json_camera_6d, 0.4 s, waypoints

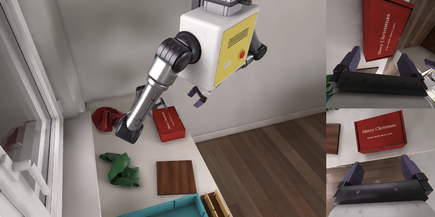R 187 -52 1437, -64 67 36, -27 -64 71, 94. L -33 11 1409, 40 60 69, 87 -48 -9, 94. Base. Camera 1117, 0 -74 -67
{"right": {"position": [0.187, -0.052, 1.437], "rotation": [-0.714, -0.360, -0.600, -0.275, -0.644, 0.714], "gripper": 0.094}, "left": {"position": [-0.033, 0.011, 1.409], "rotation": [-0.279, -0.642, 0.715, 0.873, -0.479, -0.089], "gripper": 0.094}, "base": [0.000, 0.000, 0.000]}

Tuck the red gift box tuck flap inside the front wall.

{"done": true}
